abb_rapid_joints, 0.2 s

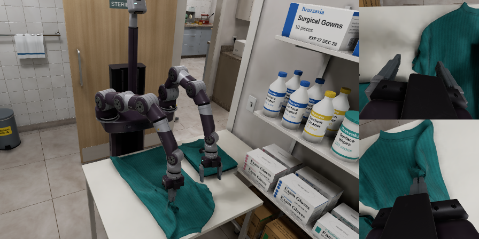R joints -20 73 -12 81 -14 31 36, 572 -33 903, 16 -7 -98, -8 -99 6, 3. L joints 7 29 58 61 27 15 -45, 542 222 909, 33 -8 -94, -22 -98 0, 94. Torso joints 799. Base. Camera 1285 -513 1815, -73 48 -48, 50 86 10
T_ROB_R: MoveAbsJ [-19.8,72.9,-11.9,80.7,-13.6,31.3,35.6], vmax, fine, tool0;
T_ROB_R: g_MoveTo 3.2;
T_ROB_L: MoveAbsJ [6.9,29.1,58.4,60.8,27.1,14.5,-44.6], vmax, fine, tool0;
T_ROB_L: g_MoveTo 93.8;
Set_torso [798.8];
Set_base [0.0,0.0,0.0];

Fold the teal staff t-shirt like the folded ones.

T_ROB_R: MoveAbsJ [-17.1,71.4,-11.3,82.8,-10.5,29.2,29.5], vmax, fine, tool0;
T_ROB_R: g_MoveTo 0.0;
T_ROB_L: MoveAbsJ [6.9,29.1,58.4,60.8,27.0,14.5,-44.6], vmax, fine, tool0;
